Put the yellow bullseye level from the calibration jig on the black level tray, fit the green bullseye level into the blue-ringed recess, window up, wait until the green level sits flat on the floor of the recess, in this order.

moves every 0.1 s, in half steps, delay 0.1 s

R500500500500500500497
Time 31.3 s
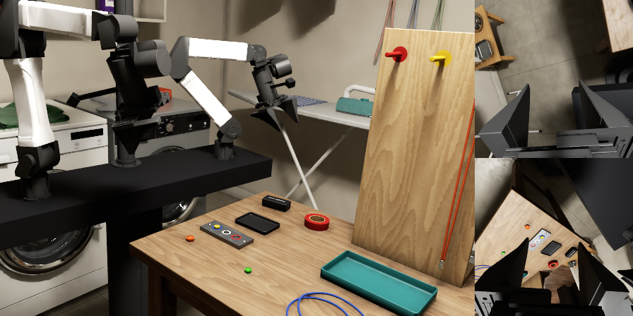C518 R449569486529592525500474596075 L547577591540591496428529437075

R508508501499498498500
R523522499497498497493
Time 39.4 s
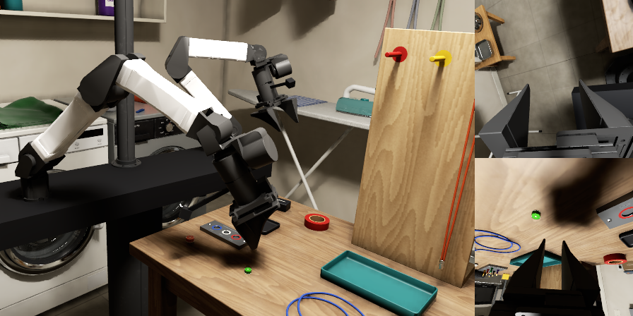C518 R518610452554584497502502600026 L547577591540591496428529437075

R491532474
R492526491
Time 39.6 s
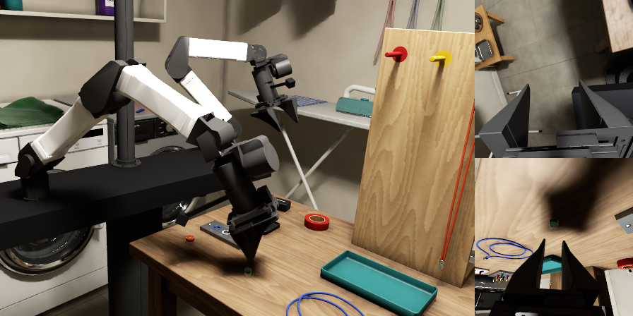C518 R517613447551586494506503600026 L547577591540591496428529437075

R496518495
hold
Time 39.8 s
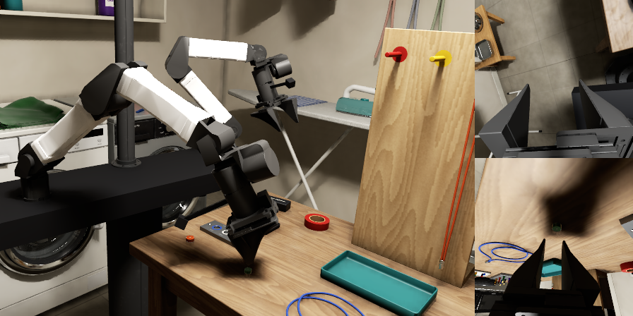C518 R516614446550586494507503600026 L547577591540591496428529437075

hold
R498524507
R499532514503500503500
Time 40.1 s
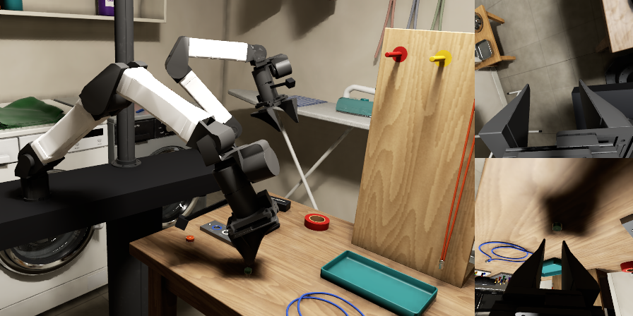C518 R517614445551586494507503600026 L547577591540591496428529437075

R495538512
R493540511
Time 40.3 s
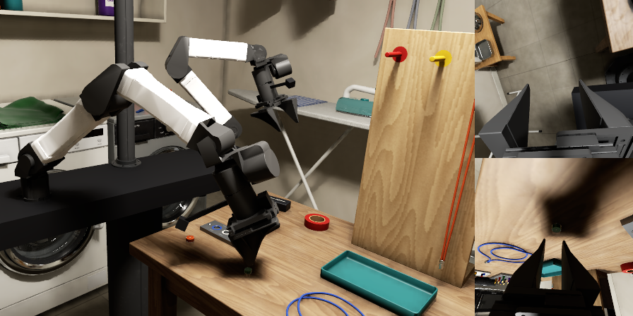C518 R517615446551586494507503600026 L547577591540591496428529437075

R495538509
R498530507
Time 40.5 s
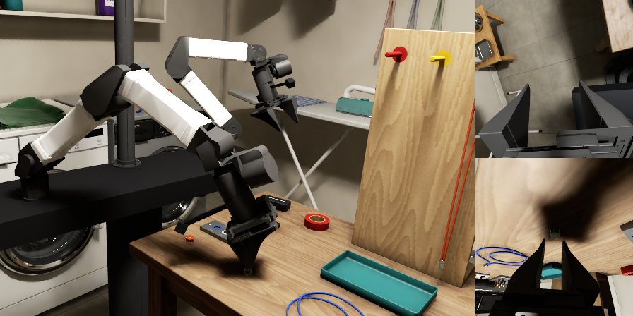C518 R516617447550586494507502600026 L547577591540591496428529437075

hold
hold
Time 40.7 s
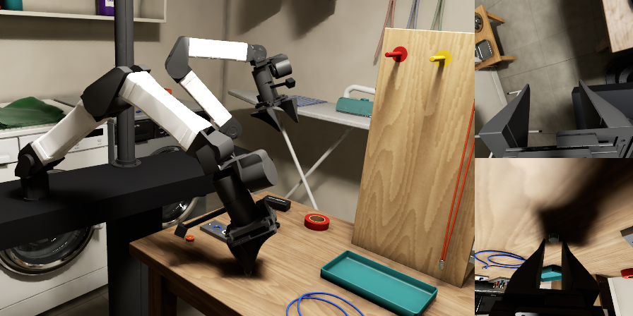C518 R516619447550586494507502600026 L547577591540591496428529437075

hold
R494518499
R492520494500498503500
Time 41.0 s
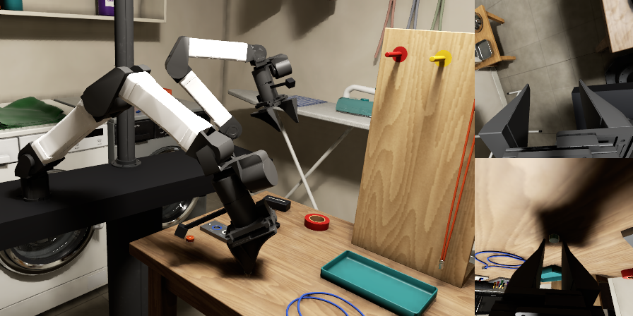C518 R516619447550586494507502600026 L547577591540591496428529437075

R493520498500498503500
hold
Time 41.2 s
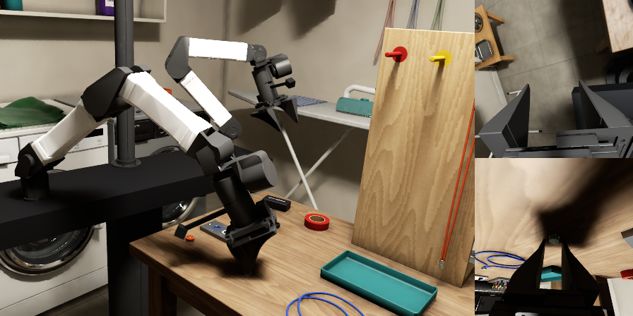C518 R516619446550586494507503600026 L547577591540591496428529437075

hold
hold
R497512500501500502484
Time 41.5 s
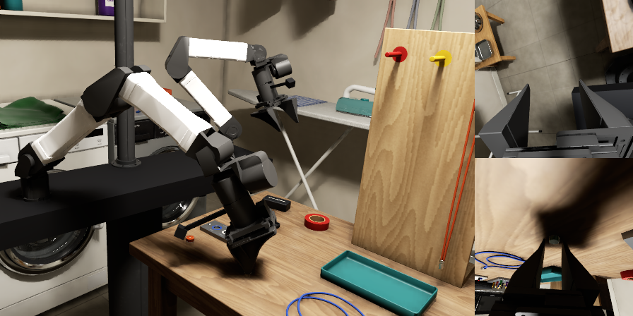C518 R516619446550586494507503600026 L547577591540591496428529437075

R497508500
hold
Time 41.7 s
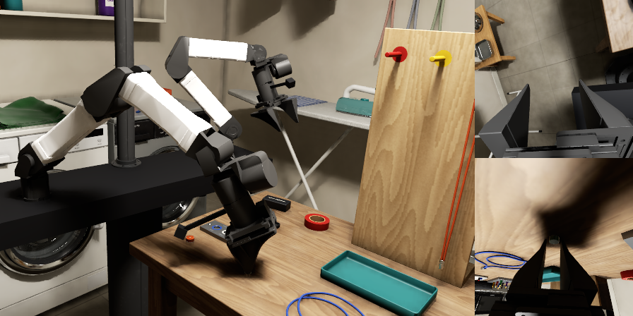C518 R516619446550586494507503600014 L547577591540591496428529437075

R497508500
hold
R497508497500500500495
hold
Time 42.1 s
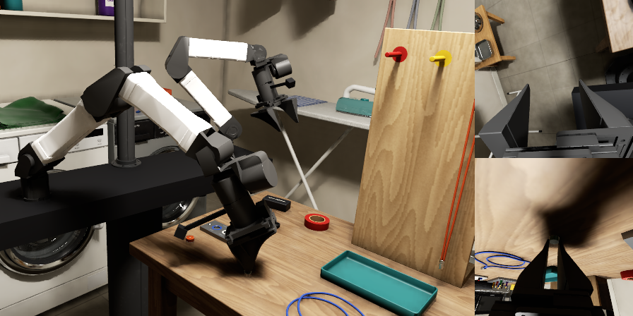C518 R516619446550586494507503600014 L547577591540591496428529437075

hold
R496508501
hold
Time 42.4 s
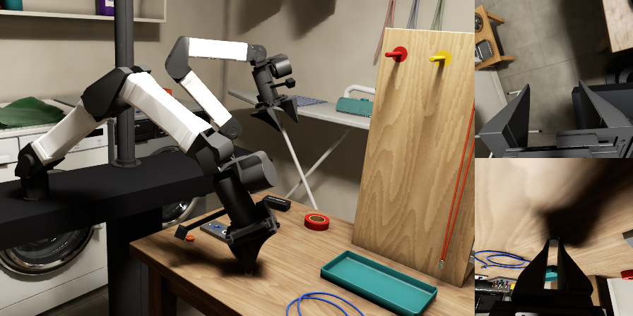C518 R517619446551586494507503600014 L547577591540591496428529437075

hold
R500486500500500500500
R502466506499500498500
R495456519
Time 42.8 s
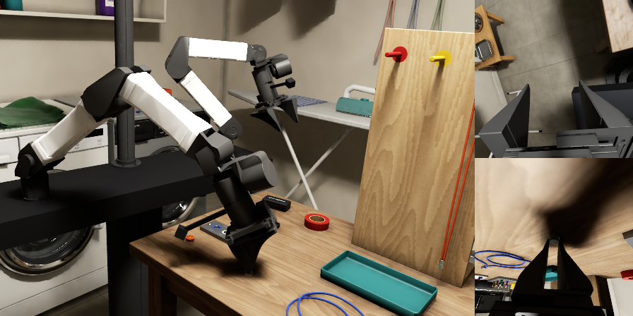C518 R517619447551586494506503600014 L547577591540591496428529437075

R489454540
R478458568
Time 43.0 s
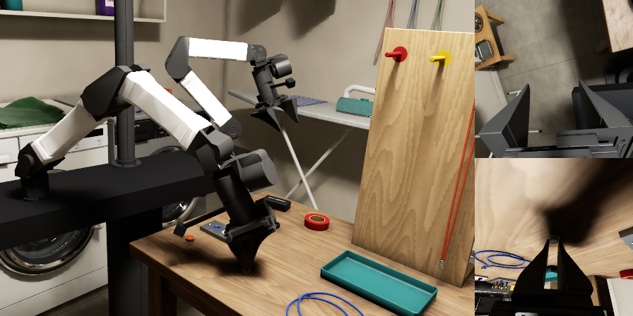C518 R516618448550587494507503600014 L547577591540591496428529437075

R473468583499500493500
R468480589
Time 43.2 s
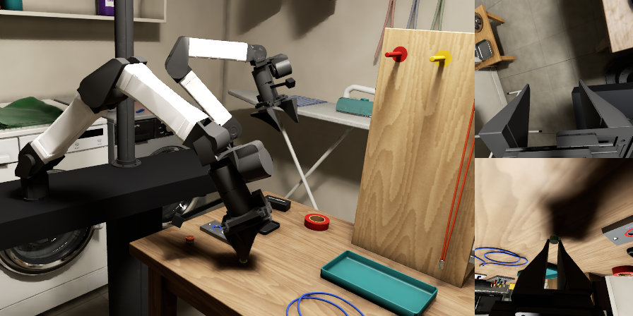C518 R513615454550586494506503600014 L547577591540591496428529437075

R464488588
R461490584
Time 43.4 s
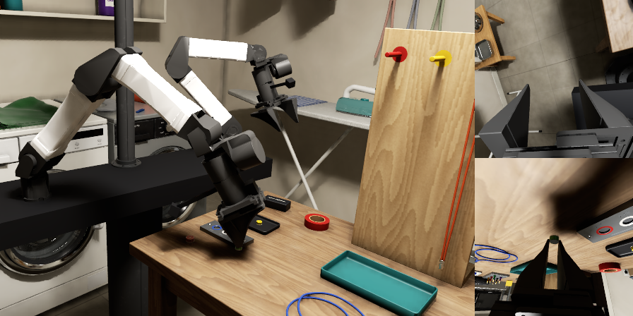C518 R510613463552585494506503600014 L547577591540591496428529437075

R461490584
R462488586500502497500
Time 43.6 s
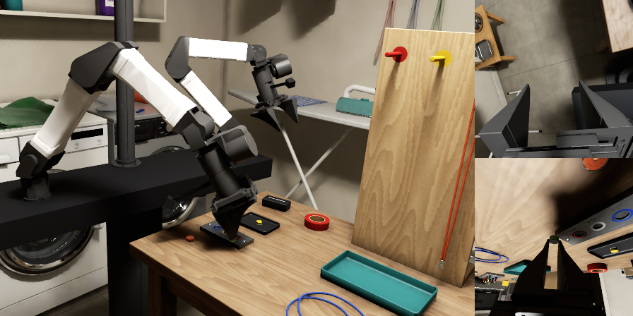C518 R506613471551586494506503600014 L547577591540591496428529437075

R465488583
R473494567
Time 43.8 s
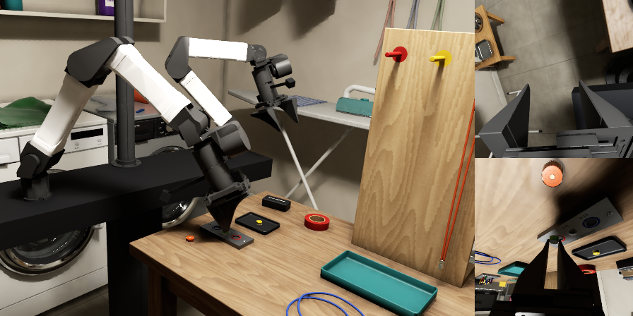C518 R502613480551586495506503600014 L547577591540591496428529437075

R482502547
R489514527500500500500
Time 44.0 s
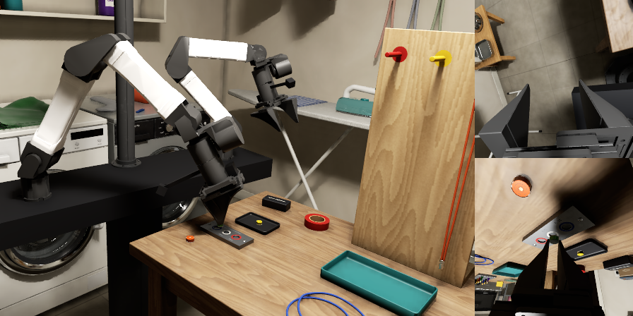C518 R499613487551586495507502600014 L547577591540591496428529437075

R492518512501502502500
R498514504500502500500
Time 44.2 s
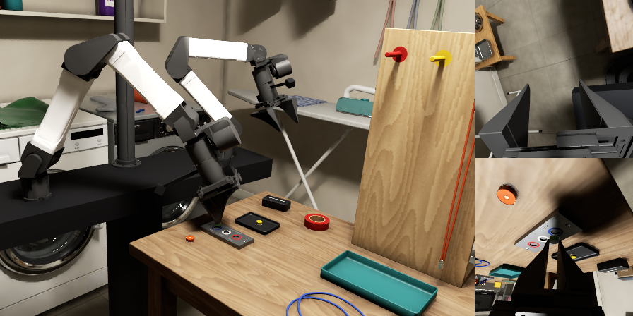C518 R498614490551586495507502600014 L547577591540591496428529437075

R497512500
hold
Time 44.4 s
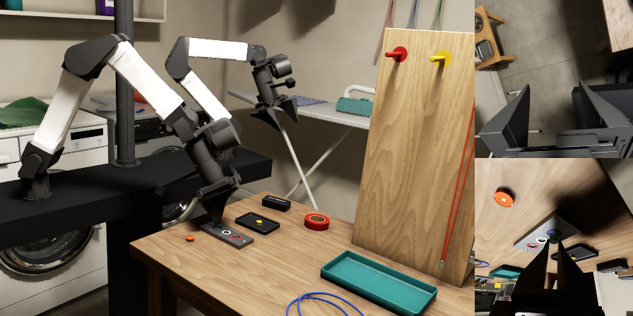C518 R498615491551586495507502600014 L547577591540591496428529437075

hold
R496512498498500504500
R496514495498498504500
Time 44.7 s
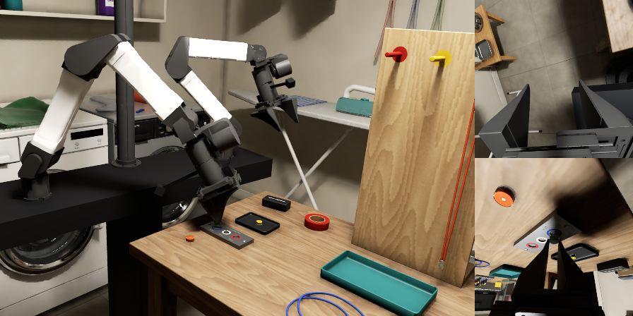C518 R498615490552585495507502600014 L547577591540591496428529437075

R497516497
R500516500
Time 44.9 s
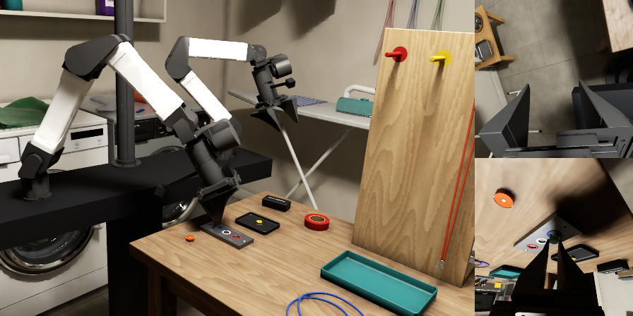C518 R498616490551586495507502600014 L547577591540591496428529437075

R502514499
R500514497
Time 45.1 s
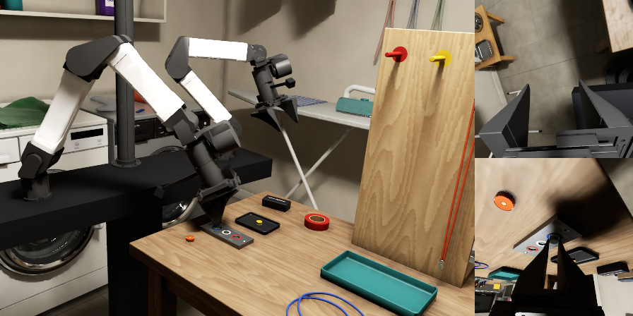C518 R498617490550586495506502600014 L547577591540591496428529437075

R497516500500500503500
R493520498499500506500
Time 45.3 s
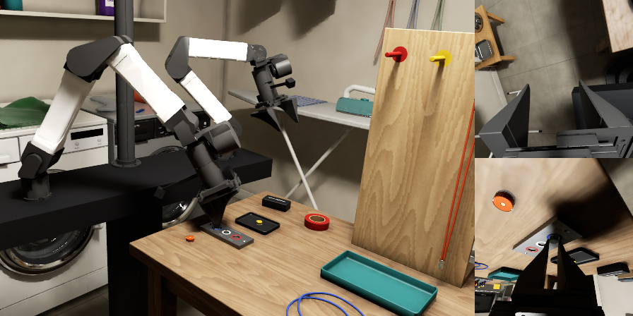C518 R498617490550586495506502600014 L547577591540591496428529437075

R486524499499500508500
R480528498499500511500
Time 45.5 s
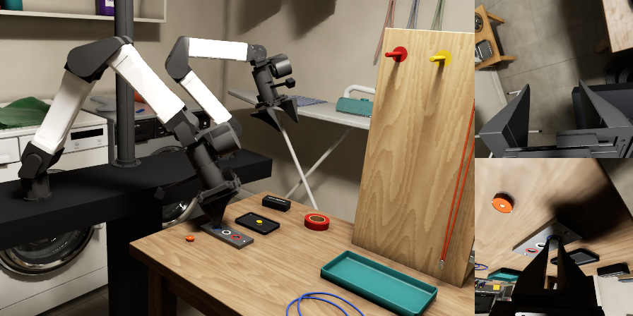C518 R498618490550586495506502600014 L547577591540591496428529437075

R477530498
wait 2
R489514499499500506510
R497502500500500500512
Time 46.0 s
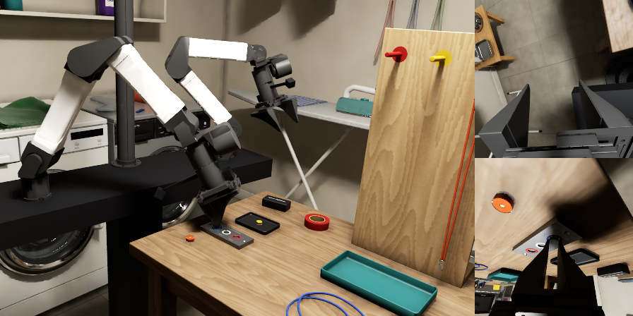C518 R498618490550586495506502600014 L547577591540591496428529437075

R499500498
R500498497
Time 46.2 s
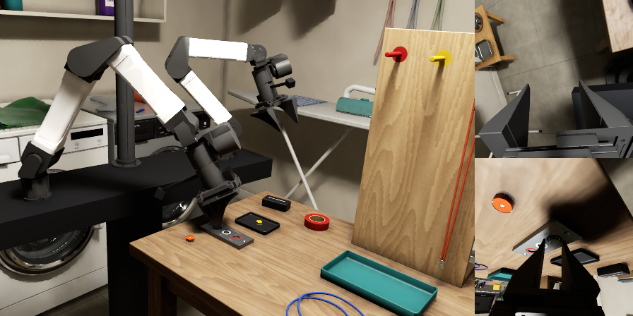C518 R498618490550586495506502600026 L547577591540591496428529437075

R502486499499500498500
R502470499499500496504
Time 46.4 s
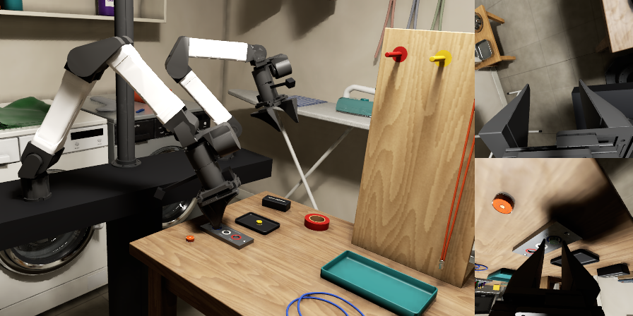C518 R498618490550586495506502600026 L547577591540591496428529437075

R486450499501500494500
R467432498499500490507
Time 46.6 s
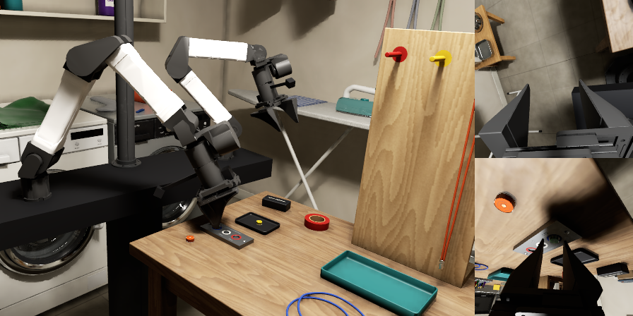C518 R497616490550586495506502600030 L547577591540591496428529437075

R446416504498500486500
R434412503500500484503
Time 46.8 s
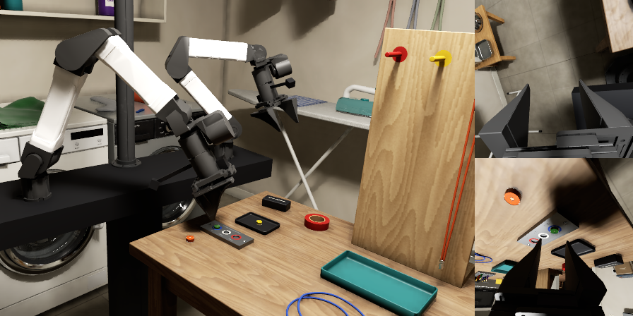C518 R494609490554584495506502600037 L547577591540591496428529437075

R439426502500500487500
R453450503501500492500
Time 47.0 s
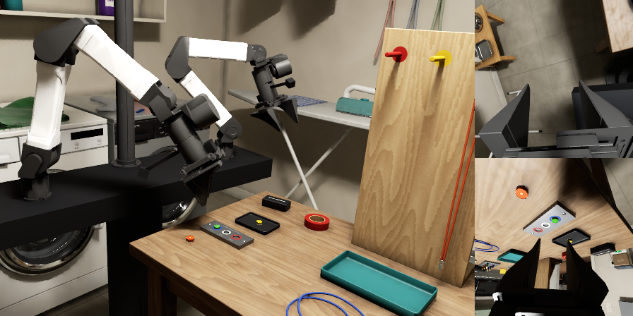C518 R488600490559581495506502600040 L547577591540591496428529437075

R470476502500500497500
hold
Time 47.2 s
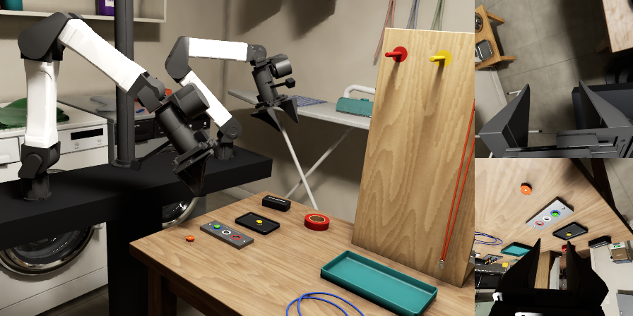C518 R485595490561579495506502600040 L547577591540591496428529437075

R488498502
hold
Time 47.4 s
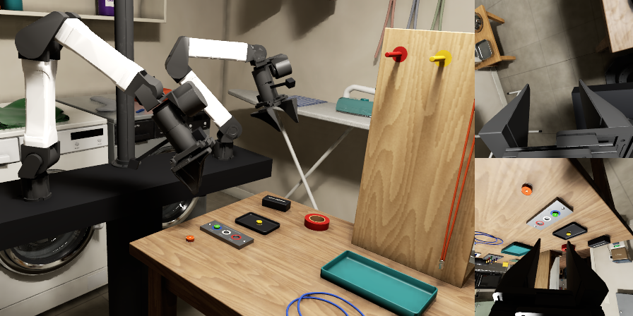C518 R484595490561579495506502600040 L547577591540591496428529437075

hold
hold
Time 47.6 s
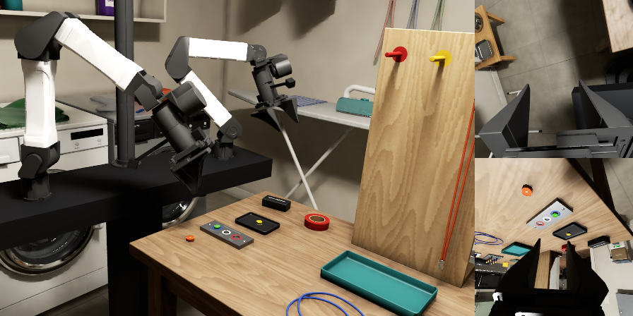C518 R484595490561579495506502600040 L547577591540591496428529437075

hold
hold
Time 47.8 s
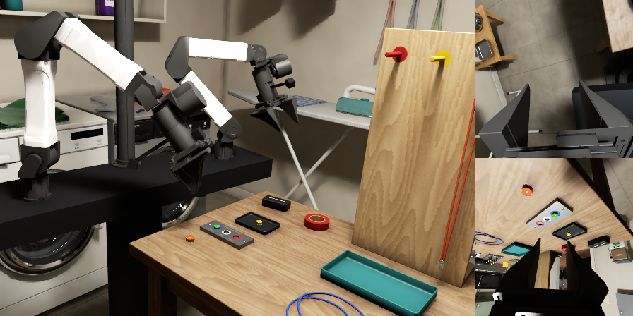C518 R484595490561579495506502600040 L547577591540591496428529437075

hold
hold
